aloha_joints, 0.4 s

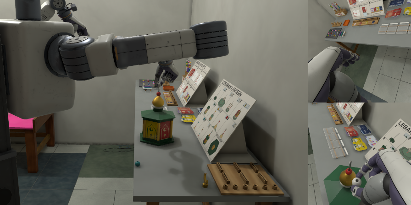R joints 107 52 -108 117 67 -47 85, 554 -112 270, 0 42 -91, 100 0 0, 6, tips 15 33 124, 16 63 125, 7 45 63, -10 43 56, -22 42 51. L joints 65 64 -24 112 71 -104 31, 503 368 404, 0 0 -100, -100 0 0, 96, tips 15 12 123, 21 -106 124, 4 -106 125, -13 -107 122, -28 -104 102. Torso joints 693. Base. Camera -420 -868 528, 75 60 -27, 63 -77 4
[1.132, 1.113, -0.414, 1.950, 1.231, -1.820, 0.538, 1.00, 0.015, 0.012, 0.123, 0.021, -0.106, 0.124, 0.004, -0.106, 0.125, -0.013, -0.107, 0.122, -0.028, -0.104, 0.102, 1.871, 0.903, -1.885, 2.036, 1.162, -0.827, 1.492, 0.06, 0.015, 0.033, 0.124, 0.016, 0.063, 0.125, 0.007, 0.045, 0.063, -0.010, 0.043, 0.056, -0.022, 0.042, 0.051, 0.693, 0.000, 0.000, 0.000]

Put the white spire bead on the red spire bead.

[1.132, 1.113, -0.414, 1.951, 1.231, -1.820, 0.539, 1.00, 0.015, 0.012, 0.123, 0.021, -0.106, 0.124, 0.004, -0.106, 0.125, -0.013, -0.107, 0.122, -0.028, -0.104, 0.102, 1.872, 0.767, -1.839, 1.863, 1.261, -0.838, 1.425, 0.00, 0.016, 0.042, 0.121, 0.017, 0.053, 0.122, 0.007, 0.045, 0.063, -0.010, 0.042, 0.056, -0.021, 0.041, 0.051, 0.693, 0.000, 0.000, 0.000]
